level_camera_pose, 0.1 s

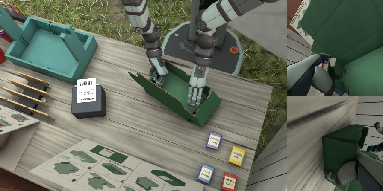R -72 1090 481, -49 71 -51, 78 9 -62, 8, tips 14 26 103, 18 46 105, 3 46 105, -10 40 52. L 81 1009 414, -4 99 -13, 24 13 96, 81, tips 13 32 89, 18 -108 92, 3 -111 91, -10 -111 88. Base. Camera 1111, -10 93 36, 99 10 0
R482773370451571449578509438008t500500500i500500500m500500500r500500500 L520752353496599487524513596081t500500500i500500500m500500500r500500500 B500500500

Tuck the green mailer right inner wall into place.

R482773370451570448578509438000t499504499i500499500r500499499 L520753353t500499500i500498499m499500500
